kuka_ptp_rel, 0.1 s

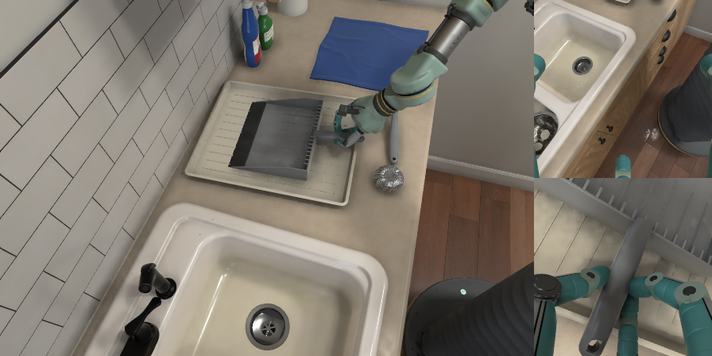R joints 46 112 -85 123 -156 47 -13, 281 -628 52, 42 -37 -83, -66 -75 0, 14, tips 0 -21 146, 6 10 141, -6 10 141. L joints 72 34 -37 102 -106 111 -132, 464 67 318, -8 -76 -64, -95 -13 28, 142, tips 0 82 147, 71 -41 147, -71 -41 147. Torso joints 440. Camera 666 -149 801, -18 -51 -84, -90 44 -7

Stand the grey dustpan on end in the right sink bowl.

R: GRIP(0.0)
R: SET_index({index_x 3.1, index_y -1.9, index_z 1.1})
R: SET_middle({middle_x -3.7, middle_y -1.9, middle_z 1.6})
